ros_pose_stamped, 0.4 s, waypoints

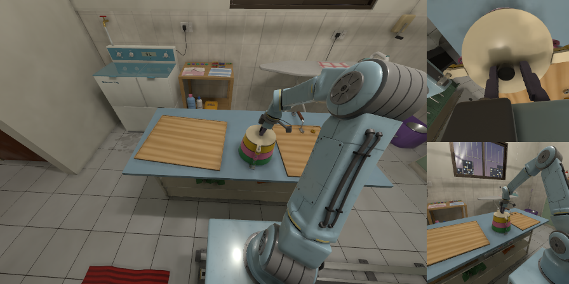R 545 -33 178, 4 17 -98, 97 -26 -1, 35. Base. Camera 19 188 675, 67 3 -74, 4 -100 0
pose: {position: {x: 0.5453, y: -0.0334, z: 0.1776}, orientation: {x: -0.791, y: -0.606, z: -0.068, w: 0.056}}
gripper: {position: 0.0349}
base: {forward: 0.0000, left: 0.0000, turn_left: 0.000}

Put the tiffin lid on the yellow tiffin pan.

pose: {position: {x: 0.5437, y: -0.0349, z: 0.1881}, orientation: {x: -0.792, y: -0.604, z: -0.068, w: 0.055}}
base: {forward: 0.0000, left: -0.0003, turn_left: 0.000}
